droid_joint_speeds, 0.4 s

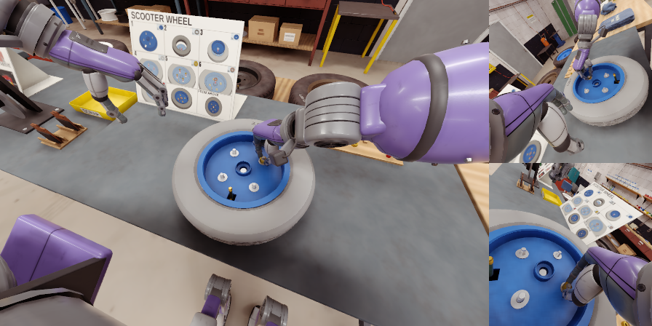R joints 135 26 -110 121 58 -48 61, 439 61 74, 0 0 -100, 64 77 0, 4, tips 15 33 124, 17 59 125, 7 45 62, -10 43 55. L joints 149 99 -96 125 112 -75 -22, 373 317 197, 0 0 -100, -64 76 0, 60, tips 15 -9 124, 21 -85 125, 4 -84 125, -12 -85 122. Torso joints 342. Base. Head 19 55. Camera 179 23 412, 55 19 -81, 33 -94 0

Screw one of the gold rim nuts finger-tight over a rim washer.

[0.00, 0.00, 0.00, 0.00, 0.00, 0.00, 0.01, 0.95, -0.029, -0.067, 0.028, -0.007, 0.055, 0.023, 0.000, 0.000, 0.000, 0.000, 0.000, 0.000, 0.00, 0.00, 0.00, 0.00, 0.00, 0.00, 0.00, 0.37, 0.000, 0.000, 0.000, 0.000, 0.000, 0.000, 0.000, 0.000, 0.000, 0.000, 0.000, 0.000, 0.000, 0.000, 0.000, 0.000, 0.00, 0.00]
